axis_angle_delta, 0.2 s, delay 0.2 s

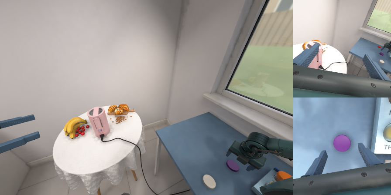R 294 -539 835, 11 -23 -97, -90 -44 0, 77. L 417 322 1135, 62 -76 -19, -78 -63 -1, 110. Base. Camera 118 -16 1388, 84 -16 -51, -18 -98 0

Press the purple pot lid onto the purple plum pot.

right position: 0.2 -0.4 -1.2
base: 0.0 0.0 0.0
